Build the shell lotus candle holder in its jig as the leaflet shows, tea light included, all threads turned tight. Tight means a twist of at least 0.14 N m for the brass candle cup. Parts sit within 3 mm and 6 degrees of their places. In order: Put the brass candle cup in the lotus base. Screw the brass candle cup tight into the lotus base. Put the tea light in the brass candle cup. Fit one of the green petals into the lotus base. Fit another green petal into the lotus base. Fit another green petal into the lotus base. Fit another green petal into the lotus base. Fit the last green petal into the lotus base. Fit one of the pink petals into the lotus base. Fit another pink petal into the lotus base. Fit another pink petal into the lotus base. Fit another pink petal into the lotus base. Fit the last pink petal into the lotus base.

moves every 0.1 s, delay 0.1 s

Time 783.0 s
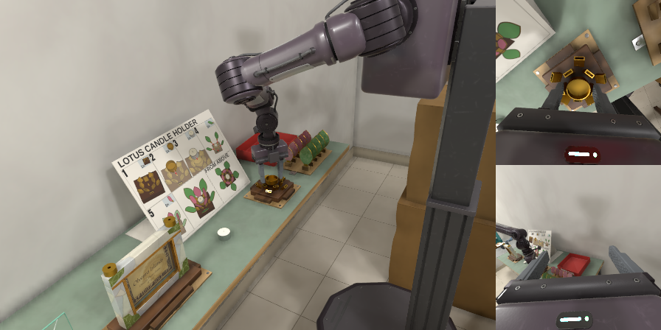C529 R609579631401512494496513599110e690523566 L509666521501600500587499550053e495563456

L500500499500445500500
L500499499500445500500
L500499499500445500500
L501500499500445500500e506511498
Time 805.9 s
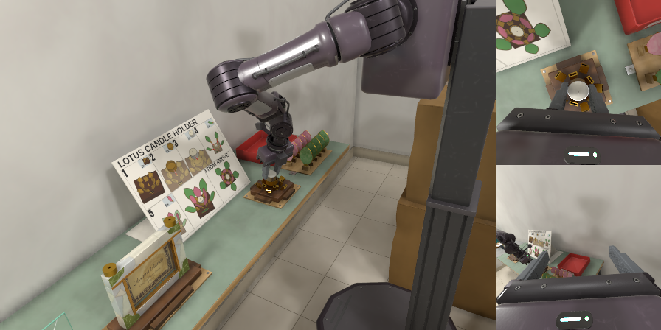C529 R609579631401512494496513599110e689524566 L508661522481594528584500555037e491559442

L500506499
L500499499
hold
hold
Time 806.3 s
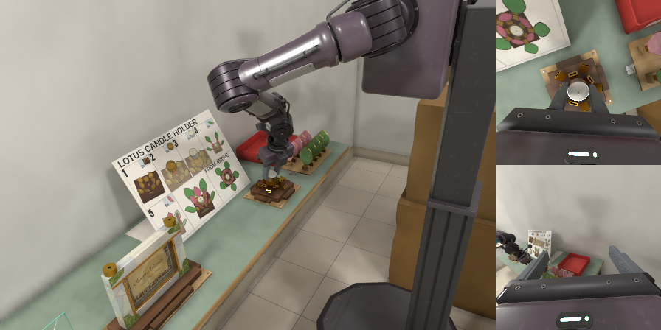C529 R608579631401512494496513599110e689524566 L508662522481594528584500555037e491559442

hold
L501499498
hold
hold
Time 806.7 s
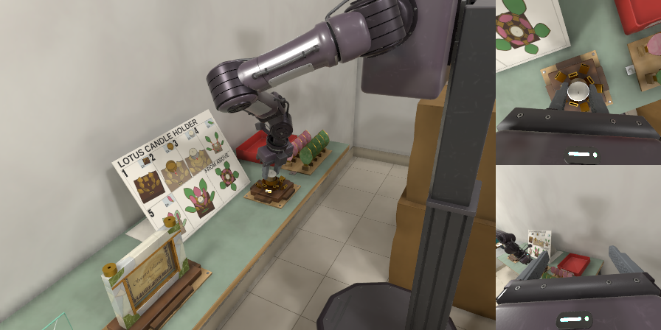C529 R609579631401512494496513599110e690524566 L508662522481594528584500555037e491559442

L501499497
L502498496
L502498496
hold
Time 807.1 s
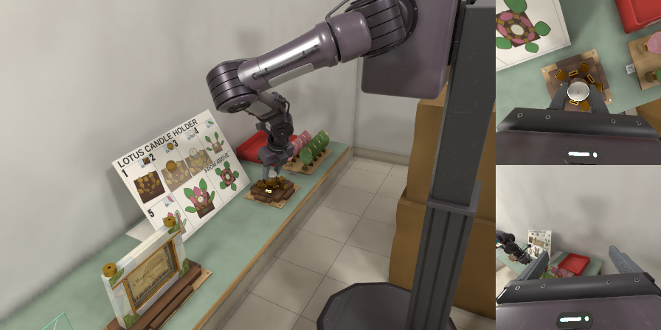C529 R608579631401512494496513599110e690524566 L509661521481594528584500555037e491558441

L501501498
L500503499
L500504499
L500504499
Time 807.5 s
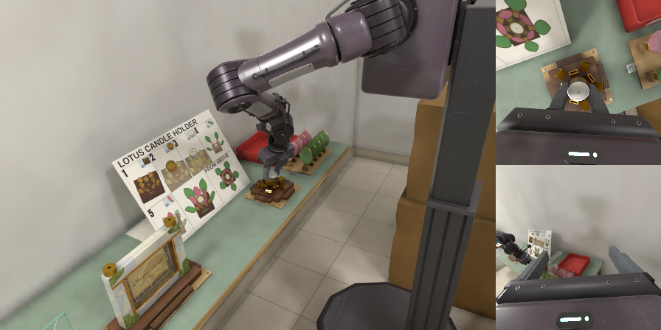C529 R609579631401512494496513599110e690524566 L509662521481594529584500555037e491559441

L500505498
L500505498
L499504499
L500499499
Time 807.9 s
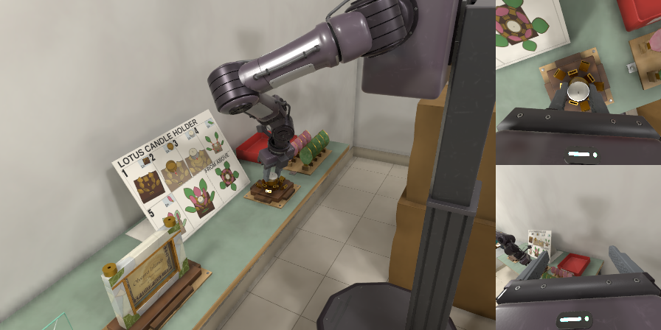C529 R609579631401511494496513599110e689524566 L509663521481594529584500554037e492559441

hold
hold
hold
hold
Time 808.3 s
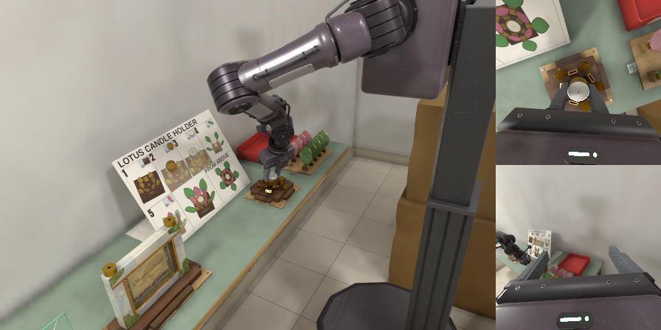C529 R608579631401512494496513599110e689524566 L509663521481594528584500555037e492559441

hold
L500500499496500497500
L500501500492500495500
L500500501491500494500
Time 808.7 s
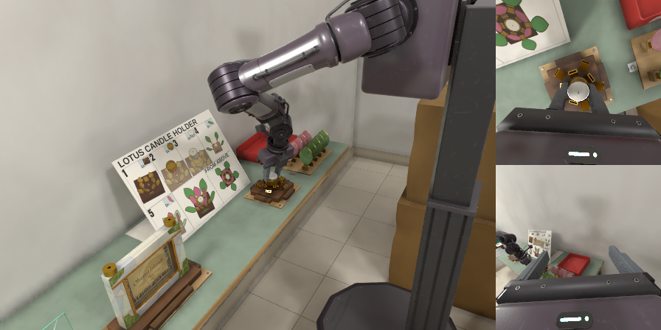C529 R609579631401512494496513599110e690524566 L509664521485596523584500555037e492560444

L500500500491500494500
L500500499492500494500
L500501499493500495500
L500500499495500497500
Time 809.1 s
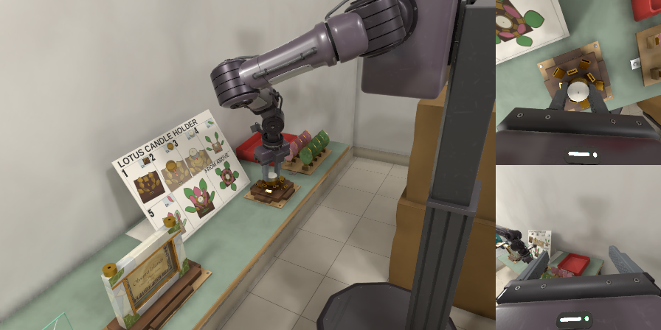C529 R608579631401512494496513599110e690524566 L509664521494599510584499555037e493560451

hold
hold
L500500499501500500515
hold
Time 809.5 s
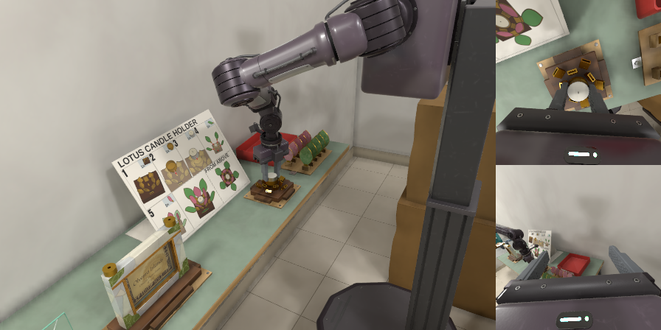C529 R609579631401512494496513599110e690523566 L509664522495599509584499555037e493560452

hold
hold
hold
hold
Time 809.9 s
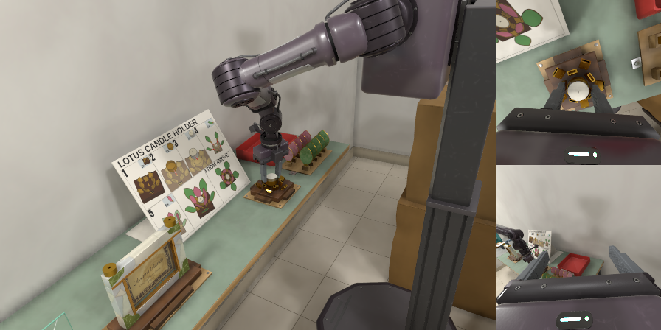C529 R609579631401512494496513599110e690524566 L509664522495599509584499555052e493560452

L501497498
L501489499
L503481502500499500496
L514479512500495501500
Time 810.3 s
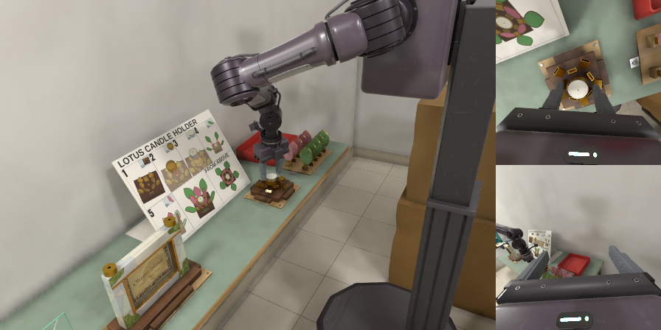C529 R608579631401512494496513599110e690524566 L510659523495599509583499556052e492558452

L526481523501491501500
L534484531502488502500
L537487533501486502500
L538488534501486502496
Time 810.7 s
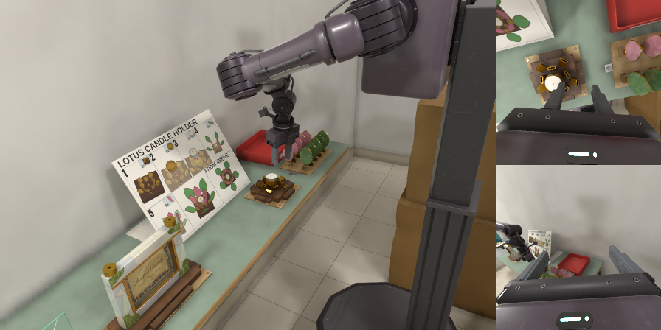C529 R609579631401512494496513599110e690524566 L523653535491599509573500569048e497560466

L538488533502486502500e523497547
L536489531502487501496e524484549
L532490529501488501500e527485545
L524496521501491501496e524495531
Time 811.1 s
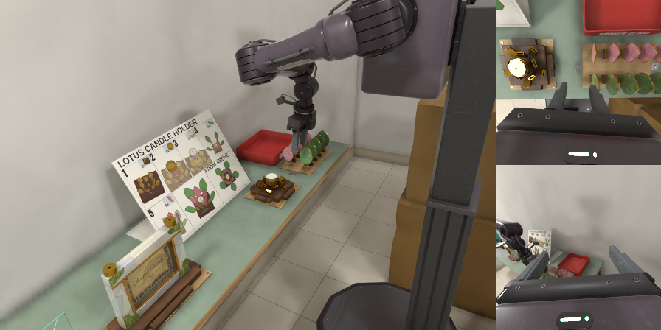C529 R609579631401512495496513599110e690523566 L540648551487599509556500583036e507556486

L515503512501494501500e518503518
L506503504501497501496e509502508
hold
L500499498501500500496
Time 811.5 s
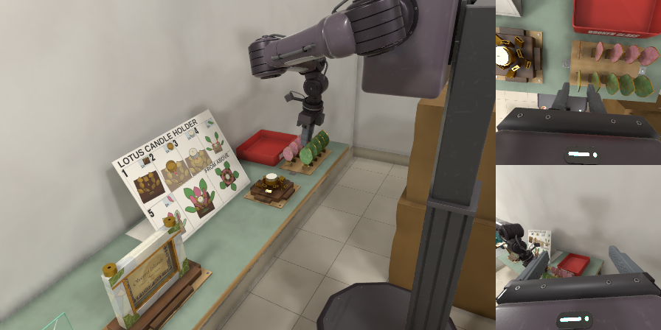C529 R609579631401512495496513599110e690523566 L542649553485598509553500585032e512557490

hold
L501500499500500500496
hold
hold
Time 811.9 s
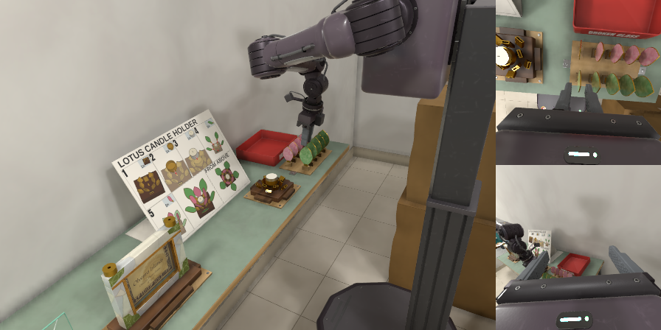C529 R609579631401512494496513599110e690523566 L542649553485598509553500585024e512557490

L500508499
L500517499
L500523499
L500524499
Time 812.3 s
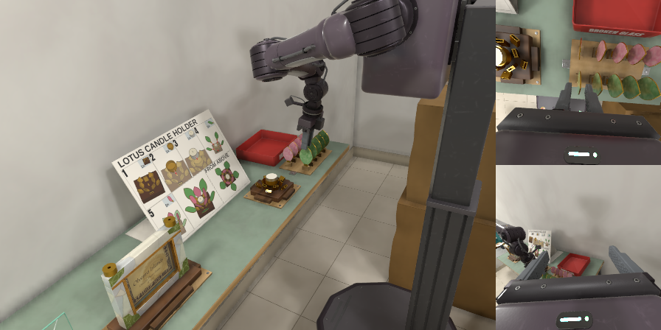C529 R608579631401512494496513599110e690523566 L542656553485598509553500585024e513560490

L500520499
L500515498
L500509498
L500504499
